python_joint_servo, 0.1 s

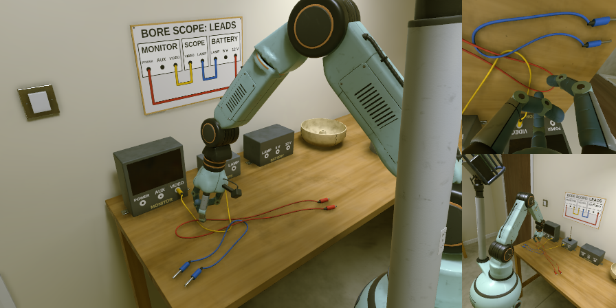R joints -19 29 106 12 29 -66, 464 202 76, 9 19 -98, 27 94 21, 31, tips 0 28 102, 20 11 146, -17 9 146. Torso joints 271. Base. Camera -180 545 629, 74 -50 -45, -57 -82 -3
arm.servo_j([-0.326, 0.503, 1.855, 0.214, 0.509, -1.148])
arm.gripper.move(0.031)
arm.move_thumb(0.000, 0.028, 0.102)
arm.move_index(0.020, 0.011, 0.146)
arm.move_middle(-0.017, 0.009, 0.146)
torso.move(0.271)
base.move(0.000, 0.000, 0.000)

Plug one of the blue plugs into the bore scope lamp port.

arm.servo_j([-0.376, 0.503, 1.852, 0.204, 0.547, -1.243])
arm.move_index(0.021, 0.012, 0.146)
arm.move_middle(-0.016, 0.009, 0.146)
